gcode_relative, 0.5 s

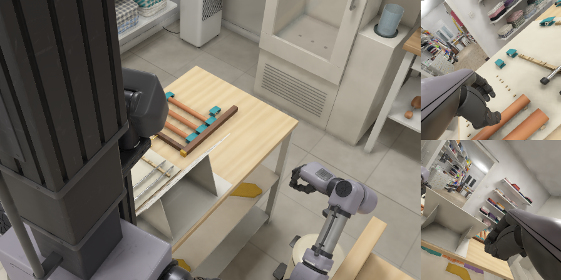R 602 -249 1143, 17 47 -87, 30 81 50, 0, tips 14 40 124, 21 50 125, 5 50 124, -12 41 60, -27 39 55. L 287 367 880, 2 1 -100, -30 -96 -1, 31, tips 15 -23 124, 22 -69 126, 5 -69 125, -11 -40 66, -27 -38 59. Base. Camera -299 -384 2231, 62 29 -73, 48 -88 5

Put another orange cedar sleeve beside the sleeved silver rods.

T1 G91 G1 X0.0 Y0.0 Z0.0 A0.0 B0.0 C0.0 S0.1
T2 G91 G1 X-34.9 Y-2.9 Z-11.3 A-0.4 B0.4 C6.3 S28.4
T2 M100 (thumb) 0.0 -0.4 -0.5
T2 M100 (index) -0.4 1.5 -0.5
T2 M100 (middle) 0.0 1.3 -0.5
T2 M100 (ring) 0.2 0.1 1.3
T2 M100 (little) 0.3 0.1 1.1
